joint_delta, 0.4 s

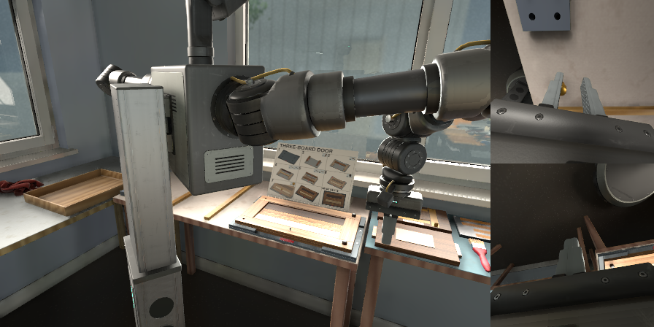R joints 110 53 -126 133 -67 -4 -51, 381 -344 212, 0 0 -100, -59 81 0, 0. L joints 75 124 -124 105 -43 -2 -1, 19 667 94, 0 -1 -100, 93 37 -1, 30. Torso joints 814. Base. Camera -206 -734 593, 44 85 -30, 89 -46 0

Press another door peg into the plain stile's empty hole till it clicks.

R493498499497503494498501 L536505424302541628353500 T504 B500500500
